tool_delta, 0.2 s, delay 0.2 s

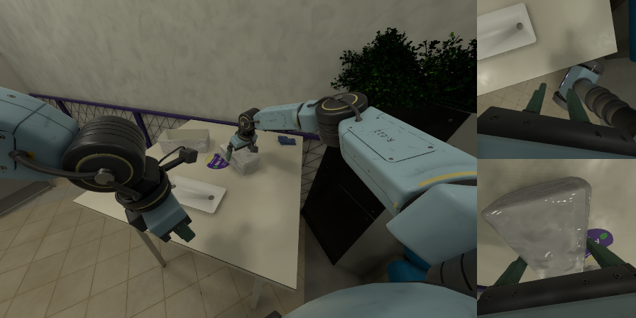R 2 431 614, -21 94 28, -80 0 -60, 110. L -115 310 180, 16 98 12, 65 -1 -76, 40. Camera 479, 0 60 80, 100 0 0

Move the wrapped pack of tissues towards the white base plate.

R500500517499500500493 L500500500500500500500
